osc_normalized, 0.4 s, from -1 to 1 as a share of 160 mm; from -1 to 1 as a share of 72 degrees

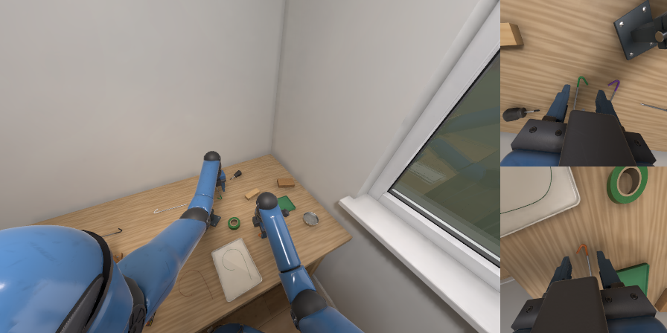R 508 91 840, 7 5 -100, 82 57 8, 50. L 657 382 849, 0 0 -100, -69 73 0, 50. Base. Head 17 40. Camera 111 25 1552, 73 23 -64, 30 -96 0

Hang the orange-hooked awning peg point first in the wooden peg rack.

[-0.007, 0.000, -0.255, -0.038, 0.045, 0.000, -0.06, 0.001, 0.001, -0.296, -0.007, -0.002, 0.000, -0.07, 0.000, 0.000, 0.000, 0.000, 0.000]
